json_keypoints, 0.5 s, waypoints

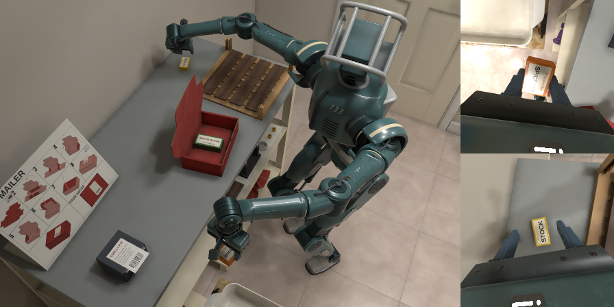R 397 -731 89, -26 -45 -85, -87 50 0, 76. L 613 327 233, -1 2 -100, 49 -87 -2, 49. Base. Camera 815 818 1365, -24 -57 -79, -92 39 0
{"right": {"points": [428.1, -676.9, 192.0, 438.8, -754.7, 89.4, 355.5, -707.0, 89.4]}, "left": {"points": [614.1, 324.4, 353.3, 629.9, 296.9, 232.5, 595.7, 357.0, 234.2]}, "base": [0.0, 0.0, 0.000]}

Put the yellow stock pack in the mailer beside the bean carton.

{"right": {"points": [426.9, -678.7, 143.6, 436.1, -756.6, 40.9, 353.8, -707.4, 40.9]}, "left": {"points": [613.9, 324.4, 353.3, 627.8, 300.4, 232.6, 597.4, 353.6, 234.0]}, "base": [-0.2, 0.2, 0.000]}
